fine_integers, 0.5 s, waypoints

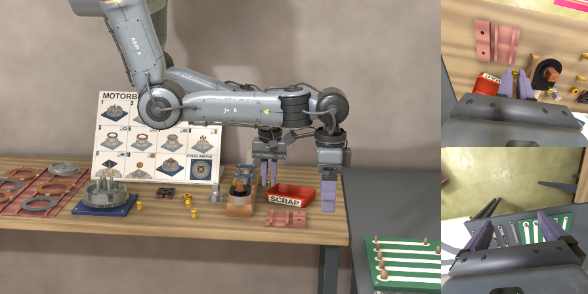R 505 -244 217, 0 0 -100, 0 100 0, 94. L 361 171 103, 0 0 -100, -100 5 0, 14. Base. Camera 425 -1711 775, -10 95 -29, 99 11 0
50481,-24353,21681,-4,-31415,12,9400,36135,17094,10325,21700,-22709,-87,1420,0,0,0

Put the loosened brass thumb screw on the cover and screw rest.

50547,-24378,21728,-5,-31409,2,9400,40235,14150,9428,7129,-30562,45,17,-13,6,0
